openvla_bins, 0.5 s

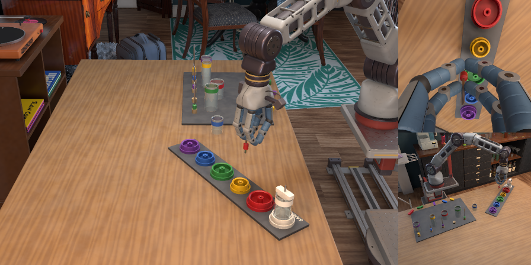R 134 10 1287, -3 87 48, -75 30 -59, 0, tips 18 -6 146, 18 7 146, -18 6 147, -18 -11 147. Base. Camera 772, 1 -88 -48

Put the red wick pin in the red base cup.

150 190 72 128 128 128 0 128 128 128 128 128 128 128 128 128 128 128 128 128 128 128
